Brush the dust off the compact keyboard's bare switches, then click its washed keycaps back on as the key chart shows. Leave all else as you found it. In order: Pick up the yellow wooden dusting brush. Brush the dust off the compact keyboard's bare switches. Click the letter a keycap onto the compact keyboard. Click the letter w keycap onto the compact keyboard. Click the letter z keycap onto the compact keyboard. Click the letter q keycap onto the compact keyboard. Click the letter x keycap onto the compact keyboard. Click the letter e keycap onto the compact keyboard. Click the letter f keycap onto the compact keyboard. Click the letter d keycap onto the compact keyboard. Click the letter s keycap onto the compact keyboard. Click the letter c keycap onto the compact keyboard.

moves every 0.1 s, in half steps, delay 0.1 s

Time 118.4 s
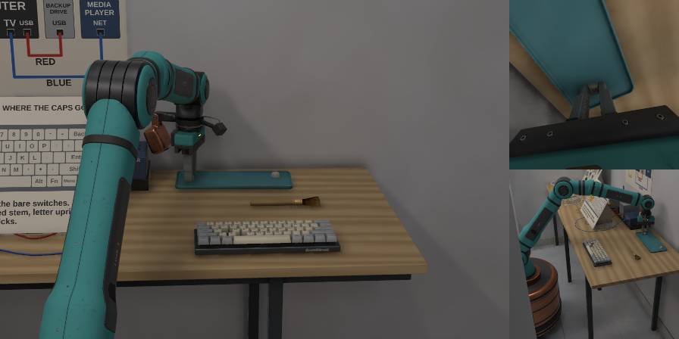C519 R461678754500600500478500402017

R500460498
R500444498
R502438491502504500500
R510446461502528500500
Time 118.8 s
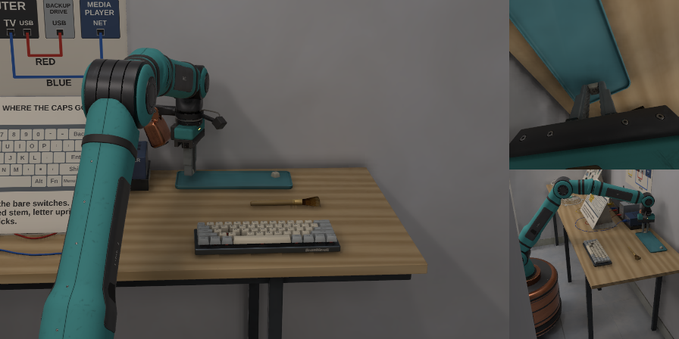C519 R461672754500600500478500402017

R520454424500556500500
R529460386500584500500
R537460363500602500500
R540464354500612500500
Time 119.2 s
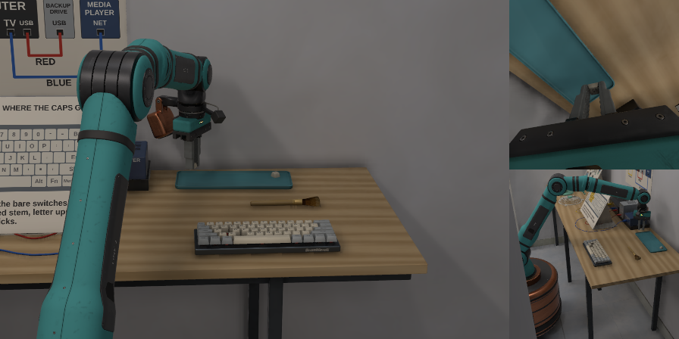C519 R465665741500600500446500416017

R539468354500618500500
R536474356500618500500
R535478360500620500500
R535482367498618499500
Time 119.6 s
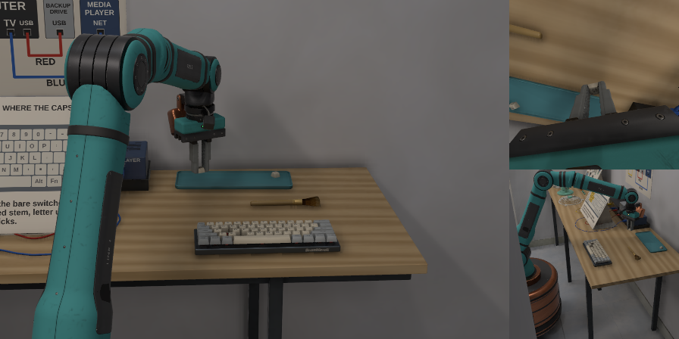C519 R470661719500600501407500463017

R534486371498620499500
R532490374498620500500
R532494374500620500500
R534496368500618500500
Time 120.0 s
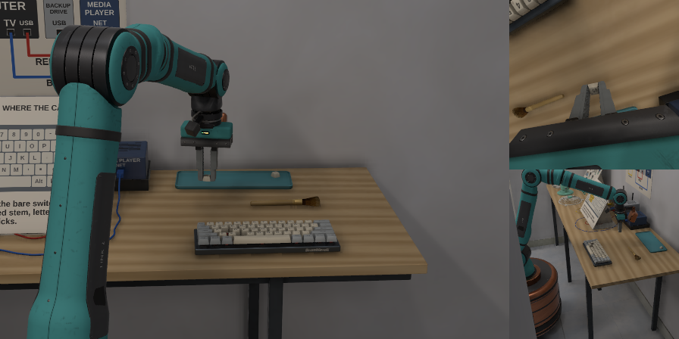C519 R476660700500600500403500525017

R535500365500618500500
R538506357499618498500
R538510355499618498500
R539516354499616499500
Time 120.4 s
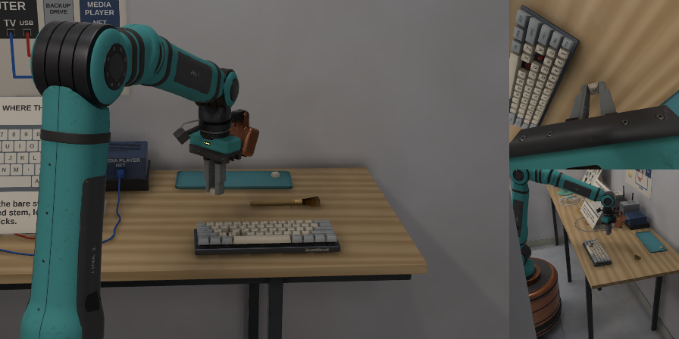C519 R481661679500600501436500577017

R536518359498608499500
R529520380498590499500
R522520410498566499500
R513516444498540499500
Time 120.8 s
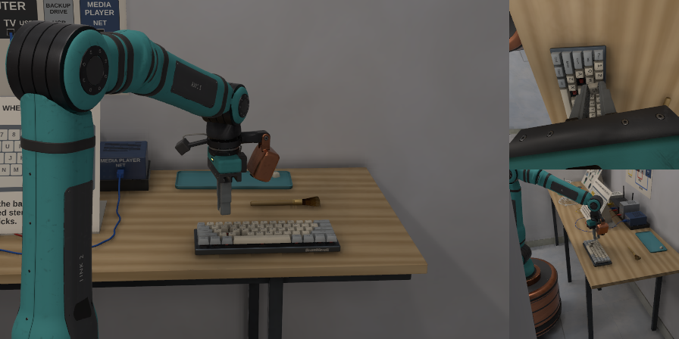C519 R486664660500600500483500598017

hold
R503502488500508500500
hold
hold
